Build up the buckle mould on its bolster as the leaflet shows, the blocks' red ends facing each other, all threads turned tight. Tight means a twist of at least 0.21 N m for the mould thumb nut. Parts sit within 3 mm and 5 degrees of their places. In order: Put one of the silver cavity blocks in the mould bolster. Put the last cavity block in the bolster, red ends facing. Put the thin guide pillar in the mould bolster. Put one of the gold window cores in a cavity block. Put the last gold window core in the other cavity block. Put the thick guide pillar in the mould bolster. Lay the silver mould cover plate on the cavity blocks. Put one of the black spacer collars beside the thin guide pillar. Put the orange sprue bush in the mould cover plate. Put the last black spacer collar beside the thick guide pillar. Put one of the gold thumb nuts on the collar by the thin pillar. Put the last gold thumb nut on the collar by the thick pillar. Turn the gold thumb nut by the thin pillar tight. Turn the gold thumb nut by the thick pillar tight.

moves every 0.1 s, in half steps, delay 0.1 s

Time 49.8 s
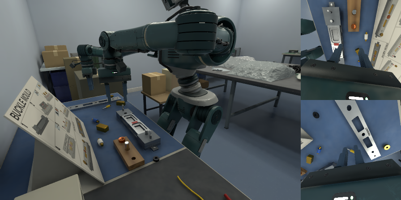C521 R412565470500600500482500598019e439521539 L467555390500600500405500469048e525496341

L459536526501464502500
L459536526500464500500e460510529
L459536526500462500500
L459536528499462503500
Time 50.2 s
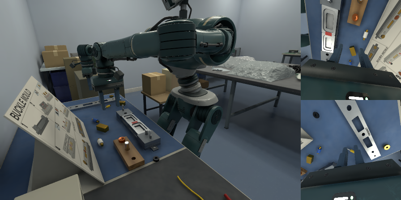C521 R412565470500600500482500598019e439521539 L458563396501600500417501444048e516500347

L461538525499464503500
L459538526501464502500
L459538526500464500500
L459536526500464500500
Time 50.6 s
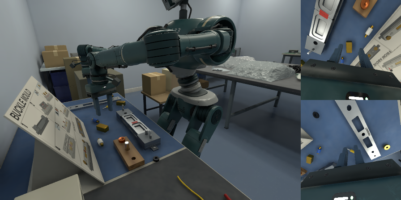C521 R412566470500600500482500598019e440520539 L449571402500600500436500423048e508504354

L462534524501466502500
L476522516499478503500
hold
hold
